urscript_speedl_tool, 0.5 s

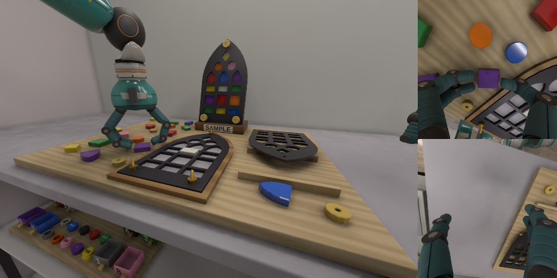R 314 50 165, 0 100 0, -100 0 6, 126, tips 0 -75 146, 12 74 147, -12 74 147. L -158 133 353, 0 100 0, 94 0 34, 40, tips 0 29 129, 12 -28 131, -12 -27 131. Base. Camera 980, 0 31 95, 100 0 0

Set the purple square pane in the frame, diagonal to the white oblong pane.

speedl(in_tool([0.000, 0.000, 0.000, 0.00, 0.00, 0.00]), a=5) # right
rq_move(0) # right
set_thumb([0.000, 0.000, 0.000]) # right
set_index([0.000, 0.000, 0.000]) # right
set_middle([0.000, 0.000, 0.000]) # right
speedl(in_tool([0.000, 0.001, 0.004, 0.00, 0.00, 0.00]), a=5) # left
rq_move(194) # left
set_thumb([0.000, -0.010, 0.000]) # left
set_index([0.000, 0.010, 0.000]) # left
set_middle([0.000, 0.010, 0.000]) # left
set_base([0.000, 0.000, 0.000])
